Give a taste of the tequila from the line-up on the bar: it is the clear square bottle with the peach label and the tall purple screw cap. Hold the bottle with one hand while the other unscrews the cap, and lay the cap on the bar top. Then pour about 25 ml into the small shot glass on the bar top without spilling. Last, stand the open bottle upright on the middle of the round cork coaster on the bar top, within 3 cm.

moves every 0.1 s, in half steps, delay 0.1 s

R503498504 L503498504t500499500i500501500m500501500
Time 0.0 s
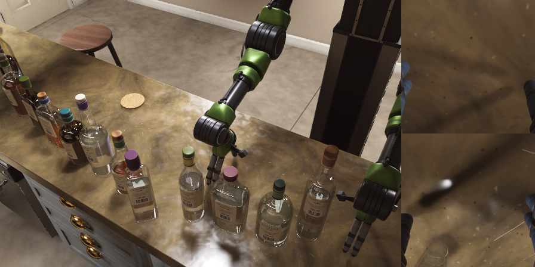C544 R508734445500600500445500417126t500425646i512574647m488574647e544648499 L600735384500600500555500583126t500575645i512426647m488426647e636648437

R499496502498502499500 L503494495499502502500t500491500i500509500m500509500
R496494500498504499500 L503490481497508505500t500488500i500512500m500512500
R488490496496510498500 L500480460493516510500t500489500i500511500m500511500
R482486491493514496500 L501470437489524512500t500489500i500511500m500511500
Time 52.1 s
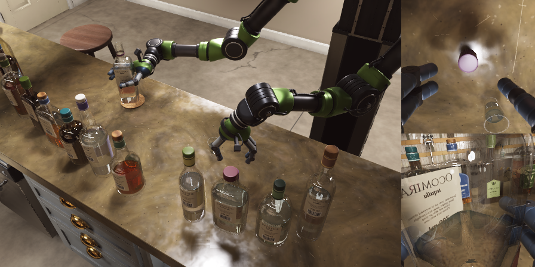C544 R410709538420506440440499580101t500440645i512558646m488559646e527690566 L516714438500600499400500507068t500543645i512457646m488458646e611681468

Rt500486500m500513500
hold
Rt500498500
hold
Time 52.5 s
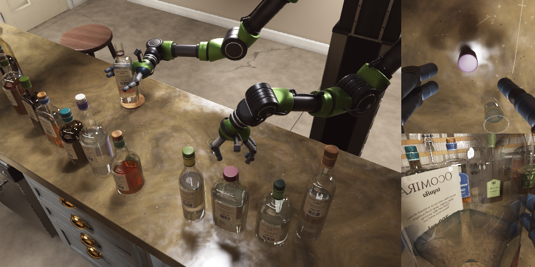C544 R410709538420506440440499580120t500431645i512568647m488568647e527690566 L516714438500600499400500507068t500543645i512457646m488458646e611681468

R507496504 L505496503
R515492510 L506490505
R528488519 L509482509
R544484532 L512472515
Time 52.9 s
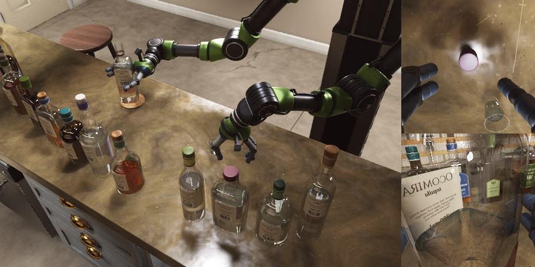C544 R412708540420506440440499580120t500431645i512568647m488568646e529691567 L516713439500600499400500507068t500543645i512457646m488458646e612681468

R563480544 L518462523
R577472555 L523452530
R585466562 L524448532
R589464563 L524448532
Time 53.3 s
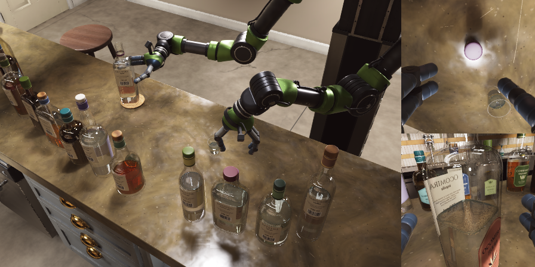C544 R424704549420506440440499580120t500431645i512568647m488568646e540697568 L520705443500600499400500507068t500544645i512457646m488458646e612683470

R582464560 L520452526
R572466553 L518460523
R556470540 L514470516
R540476527 L510480512
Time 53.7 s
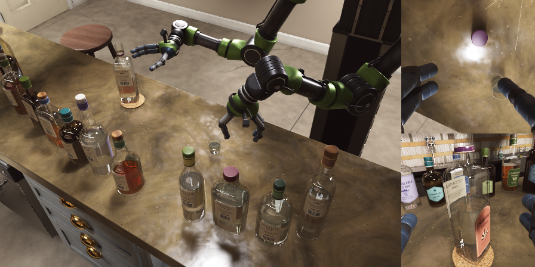C544 R437698559420506440440499580120t500431645i512568647m488568646e549701569 L522698447500600499400500507068t500544645i512457646m488458646e612683472

R525484517 L507488508
hold
hold
hold
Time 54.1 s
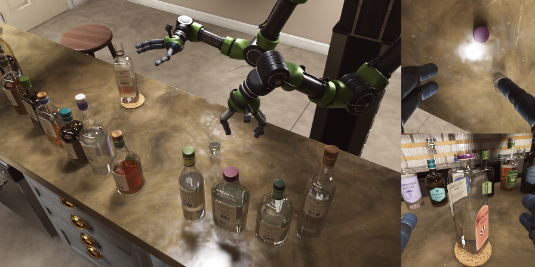C544 R440697561420506440440499580120t500431645i512568647m488568646e551701569 L523696448500600499400500507068t500544645i512457646m488458646e612683472

hold
hold
hold
L503500499
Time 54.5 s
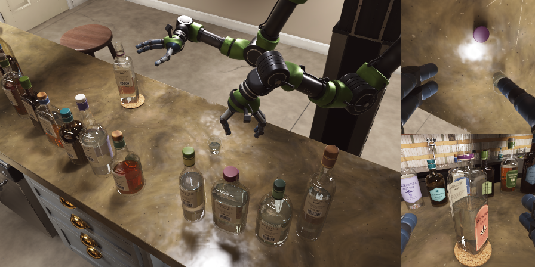C544 R440697561420506440440499580120t500431645i512568647m488568646e551701569 L523697448500600499400500507068t500544645i512457646m488458646e612683472

hold
hold
hold
hold
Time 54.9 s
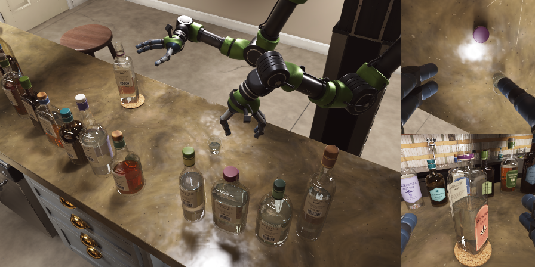C544 R440697561420506440440499580120t500431645i512568647m488568646e551701569 L523697448500600499400500507068t500544645i512457646m488458646e612683472

hold
hold
hold
hold
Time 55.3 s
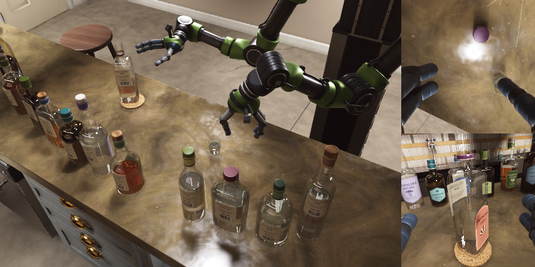C544 R440696561420506440440499580120t500431645i512568647m488568646e551701569 L523697448500600499400500507068t500544645i512457646m488458646e612683472

hold
hold
hold
hold
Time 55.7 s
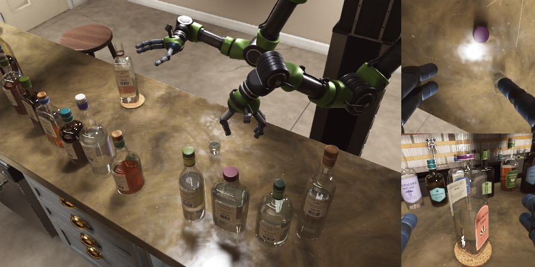C544 R440697561420506440440499580120t500431645i512568647m488568646e551701569 L523697448500600499400500507068t500544645i512457646m488458646e612683472

hold
hold
hold
hold
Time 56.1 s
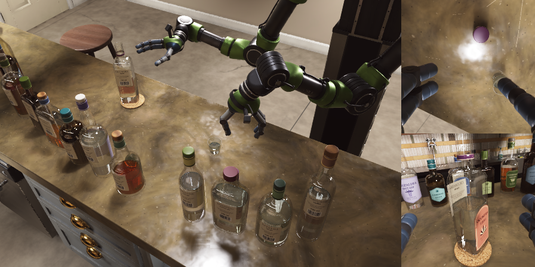C544 R440696561420506440440499580120t500431645i512568647m488568646e551701569 L523697448500600499400500507068t500544645i512457646m488458646e612683472

done
